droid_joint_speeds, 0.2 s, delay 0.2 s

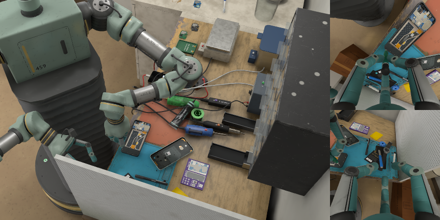R joints 78 31 -127 142 15 -94 -130, 411 -30 141, 71 50 -50, 49 -86 -15, 36, tips 0 -26 146, 23 13 147, -22 12 146. L joints 71 34 -91 130 107 -112 62, 345 115 95, 0 0 -100, -34 94 0, 6, tips 0 14 146, 9 -5 147, -8 -3 146. Torso joints 377. Base. Camera 1015 -79 1259, -50 29 -82, 48 87 1

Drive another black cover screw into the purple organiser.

[-0.01, 0.00, 0.00, -0.01, -0.01, 0.00, 0.00, 0.75, 0.000, 0.000, 0.000, 0.000, 0.000, 0.000, 0.000, 0.000, 0.000, 0.10, 0.02, -0.12, -0.01, -0.05, 0.15, 2.06, 0.76, 0.000, 0.000, 0.000, 0.000, 0.000, 0.000, 0.000, 0.000, 0.000, 0.003, 0.000, 0.000, 0.00]
